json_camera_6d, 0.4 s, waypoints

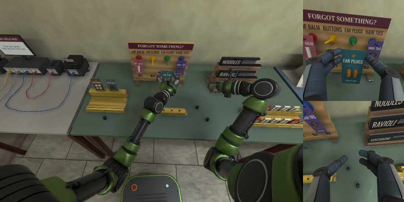R 344 -79 675, 3 -15 99, 100 3 -3, 26, tips 0 -22 145, 12 21 146, -12 21 146. L 94 -157 740, 6 -81 59, 100 5 -3, 53, tips 0 36 146, 12 -35 146, -12 -35 147. Base. Head -3 54. Camera 703, 0 -59 -81
{"right": {"position": [0.344, -0.079, 0.675], "rotation": [0.028, -0.988, -0.151, 0.999, 0.033, -0.027], "gripper": 0.026, "thumb": [0.000, -0.022, 0.145], "index": [0.012, 0.021, 0.146], "middle": [-0.012, 0.021, 0.146]}, "left": {"position": [0.094, -0.157, 0.740], "rotation": [0.007, -0.589, -0.808, 0.998, 0.050, -0.027], "gripper": 0.053, "thumb": [0.000, 0.036, 0.146], "index": [0.012, -0.035, 0.146], "middle": [-0.012, -0.035, 0.147]}, "base": [0.000, 0.000, 0.000], "head": [-0.048, 0.939]}

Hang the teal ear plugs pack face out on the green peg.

{"right": {"position": [0.344, -0.079, 0.675], "rotation": [0.028, -0.988, -0.152, 0.999, 0.032, -0.027], "gripper": 0.027, "thumb": [0.000, -0.022, 0.145], "index": [0.012, 0.021, 0.146], "middle": [-0.012, 0.021, 0.146]}, "left": {"position": [0.094, -0.190, 0.754], "rotation": [-0.002, -0.583, -0.812, 0.999, 0.036, -0.028], "gripper": 0.039, "thumb": [0.000, 0.030, 0.145], "index": [0.012, -0.030, 0.146], "middle": [-0.012, -0.030, 0.146]}, "base": [0.000, 0.000, 0.000], "head": [-0.048, 0.939]}
